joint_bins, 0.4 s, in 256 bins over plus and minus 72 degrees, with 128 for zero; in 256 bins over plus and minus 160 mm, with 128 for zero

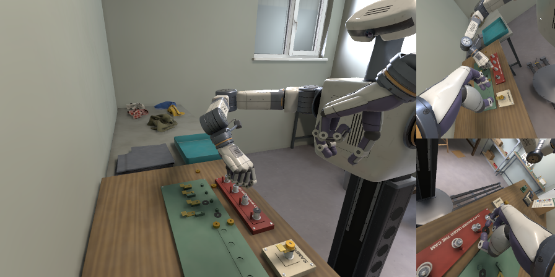R joints 85 42 -89 104 116 -67 -59, 445 -77 79, 1 0 -100, -42 91 -1, 8, tips 18 30 107, 18 62 108, 7 45 65, -10 42 58, -21 41 52. L joints 71 52 -28 122 111 -99 -4, 380 181 293, 0 0 -100, -23 97 0, 25, tips 15 -27 124, 24 -67 125, 6 -67 125, -10 -40 66, -21 -39 59. Torso joints 658. Base. Camera 740 439 457, -32 -88 -35, -94 34 0

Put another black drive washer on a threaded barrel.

125 126 126 130 123 132 131 13 128 128 128 128 128 128 128 128 128 128 128 128 128 128 128 128 128 128 128 128 128 128 67 128 128 128 128 128 128 128 128 128 128 128 128 128 128 128 128 128 128 128
